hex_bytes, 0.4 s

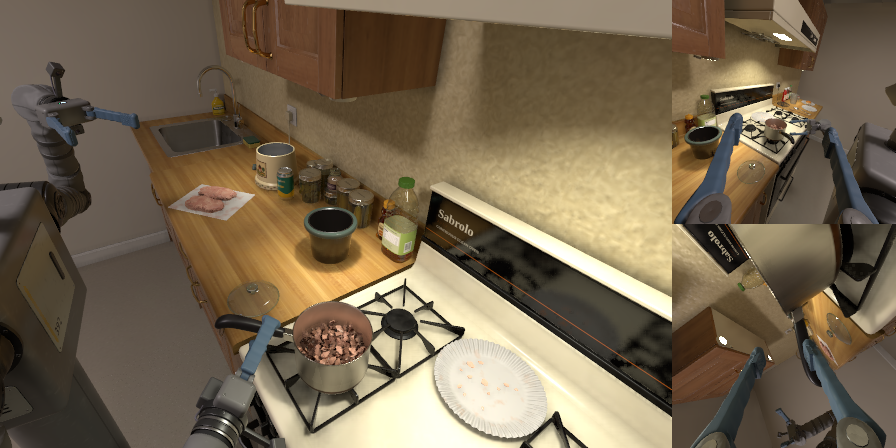R -122 531 427, 19 7 98, -40 91 1, 60. L -493 258 750, 87 7 -49, -49 -2 -87, 124. Camera 704, 1 55 84, 100 -2 0

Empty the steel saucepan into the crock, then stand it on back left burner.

8228F381182E82576A8408008007FF800800800000
